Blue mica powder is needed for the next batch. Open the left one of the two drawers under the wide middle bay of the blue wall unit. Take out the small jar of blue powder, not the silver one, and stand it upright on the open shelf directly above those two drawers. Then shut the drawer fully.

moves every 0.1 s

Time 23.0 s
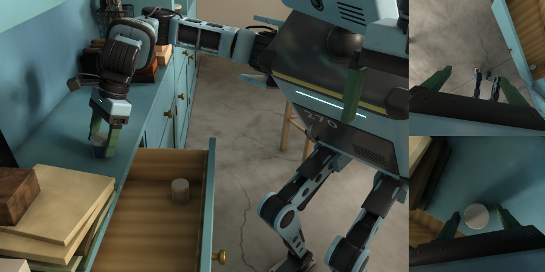C531 R440614424472593478439500579079e467565513 L560557343500600500433500574110e625539321

R511458504500501501500e501494502
R521465496500505503500e498497494
R533479487499510505500e496493481
R540493479498514508500
R543501476497515509500
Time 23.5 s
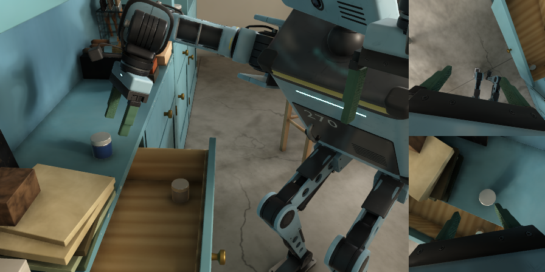C531 R454599420462590481451498587079e466561506 L560557343500600500433500574110e625539321

R545507477497515508500
R545510478497515507500
R545512479498513506500e503484445
R545513481498512506500e507484443
R546514482498512506500e511490439
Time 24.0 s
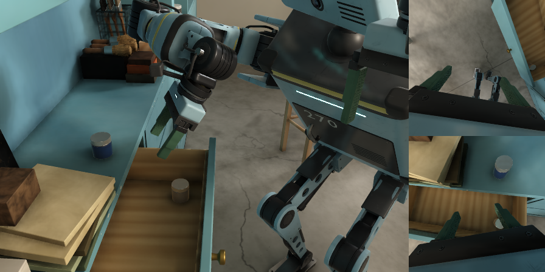C531 R480604408446583489475497597079e466555478 L560557343500600500433500574110e625539321

R547516482498511505500e515496437
R546516483498511505500e524490437
R545516483498511506500e532488437
R544519483498511506500e536492440
R541525484498510504500e540494446
